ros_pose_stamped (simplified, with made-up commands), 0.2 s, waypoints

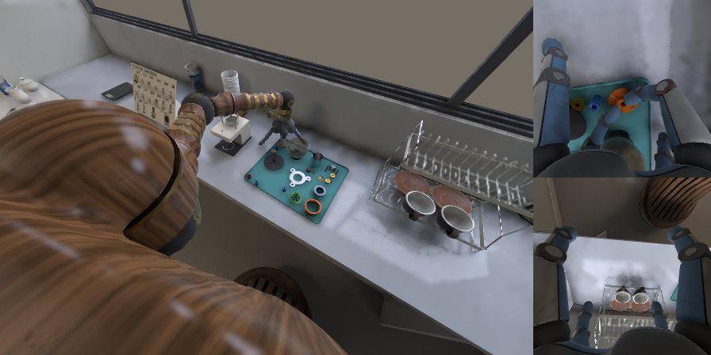R 365 -470 1302, 0 0 -100, 61 79 0, 195, tips 0 -110 179, 109 0 179, 0 109 179, -109 0 179. L 779 410 898, 0 0 -100, 81 58 0, 16, tips 0 17 162, 128 0 171, 0 -18 162, -132 0 169. Base. Camera 95 41 1653, 47 33 -82, 57 -82 0
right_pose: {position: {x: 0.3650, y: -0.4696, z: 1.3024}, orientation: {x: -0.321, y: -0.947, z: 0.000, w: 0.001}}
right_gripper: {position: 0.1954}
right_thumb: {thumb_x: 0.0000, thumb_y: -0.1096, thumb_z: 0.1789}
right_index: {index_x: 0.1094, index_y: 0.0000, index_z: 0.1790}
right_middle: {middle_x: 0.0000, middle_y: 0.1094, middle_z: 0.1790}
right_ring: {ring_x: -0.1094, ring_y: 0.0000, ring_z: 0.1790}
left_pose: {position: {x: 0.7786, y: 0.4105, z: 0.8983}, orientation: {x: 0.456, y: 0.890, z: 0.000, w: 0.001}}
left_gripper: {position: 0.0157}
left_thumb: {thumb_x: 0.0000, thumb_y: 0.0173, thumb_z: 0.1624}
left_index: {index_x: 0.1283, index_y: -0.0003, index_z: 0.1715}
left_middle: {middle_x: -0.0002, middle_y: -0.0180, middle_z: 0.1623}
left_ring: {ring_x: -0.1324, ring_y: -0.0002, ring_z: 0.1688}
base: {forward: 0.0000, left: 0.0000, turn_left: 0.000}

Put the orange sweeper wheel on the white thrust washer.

right_pose: {position: {x: 0.3650, y: -0.4696, z: 1.3025}, orientation: {x: -0.321, y: -0.947, z: 0.000, w: 0.001}}
left_pose: {position: {x: 0.7791, y: 0.4109, z: 0.9115}, orientation: {x: 0.456, y: 0.890, z: 0.000, w: 0.001}}
left_gripper: {position: 0.0009}
left_thumb: {thumb_x: 0.0000, thumb_y: 0.0163, thumb_z: 0.1614}
left_index: {index_x: 0.1343, index_y: -0.0003, index_z: 0.1674}
left_middle: {middle_x: 0.0008, middle_y: -0.0150, middle_z: 0.1613}
left_ring: {ring_x: -0.1344, ring_y: -0.0002, ring_z: 0.1668}
